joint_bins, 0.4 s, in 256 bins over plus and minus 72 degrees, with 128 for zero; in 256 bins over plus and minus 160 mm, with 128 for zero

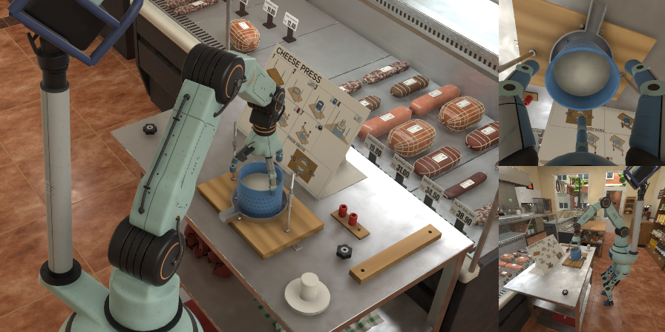R joints -11 28 100 -1 42 -48, 492 101 143, 4 2 -100, 50 86 3, 138, tips 0 -77 146, 67 38 146, -67 39 147. Torso joints 283. Base. Camera -681 -740 1388, 61 46 -65, 63 -78 4

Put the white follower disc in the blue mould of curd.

131 113 150 128 122 126 192 128 139 128 115 121 128 139 121 128 128 128 128 128
